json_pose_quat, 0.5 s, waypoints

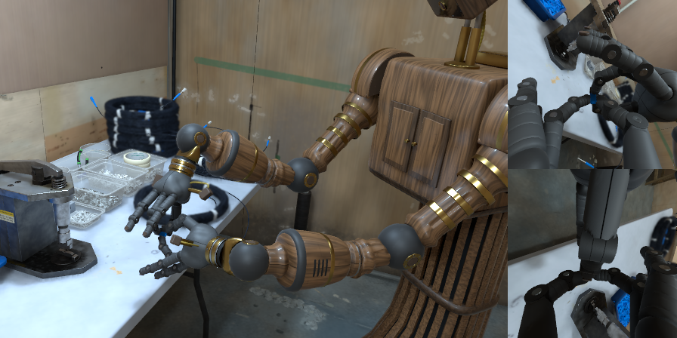R 759 -98 874, 46 40 -80, 62 50 60, 2, tips 0 -13 128, 23 78 145, 0 7 131, -23 78 145. L 744 -87 876, 46 -87 -17, -46 -40 79, 4, tips 0 13 144, 23 -86 142, 0 -8 146, -23 -86 142. Camera 964 751 1381, -42 -83 -36, -90 42 7
{"right": {"position": [0.759, -0.098, 0.874], "rotation": [0.129, 0.406, 0.857, 0.292], "gripper": 0.002, "thumb": [0.000, -0.013, 0.128], "index": [0.023, 0.078, 0.145], "middle": [0.000, 0.007, 0.131], "ring": [-0.023, 0.078, 0.145]}, "left": {"position": [0.744, -0.087, 0.876], "rotation": [0.547, 0.763, -0.058, 0.341], "gripper": 0.004, "thumb": [0.000, 0.013, 0.144], "index": [0.023, -0.086, 0.142], "middle": [0.000, -0.008, 0.146], "ring": [-0.023, -0.086, 0.142]}}

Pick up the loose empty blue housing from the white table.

{"right": {"position": [0.756, -0.098, 0.874], "rotation": [0.129, 0.405, 0.857, 0.292], "gripper": 0.000, "thumb": [0.000, -0.007, 0.125], "middle": [0.000, -0.002, 0.125], "ring": [-0.023, 0.078, 0.146]}, "left": {"position": [0.741, -0.086, 0.876], "rotation": [0.546, 0.763, -0.058, 0.342], "gripper": 0.000, "thumb": [0.000, 0.001, 0.138], "index": [0.023, -0.087, 0.141], "middle": [0.000, 0.012, 0.135], "ring": [-0.023, -0.087, 0.141]}}
